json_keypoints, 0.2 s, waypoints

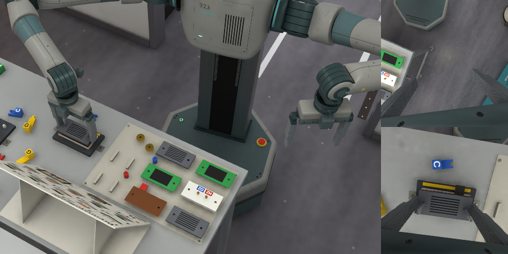R 512 -364 898, 0 0 -100, 17 99 0, 119. L 449 360 1092, 0 0 -100, -39 92 0, 128. Base. Camera 1326 264 2279, -56 -17 -81, -31 95 2
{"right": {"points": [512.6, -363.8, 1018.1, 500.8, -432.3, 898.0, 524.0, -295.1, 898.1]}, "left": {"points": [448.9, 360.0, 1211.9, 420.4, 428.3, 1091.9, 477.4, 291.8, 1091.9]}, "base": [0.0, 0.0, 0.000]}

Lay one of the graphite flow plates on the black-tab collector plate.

{"right": {"points": [512.3, -363.6, 1013.4, 501.2, -429.8, 893.4, 523.6, -297.4, 893.4]}, "left": {"points": [449.0, 360.1, 1211.8, 420.5, 428.3, 1091.8, 477.6, 291.7, 1091.9]}}
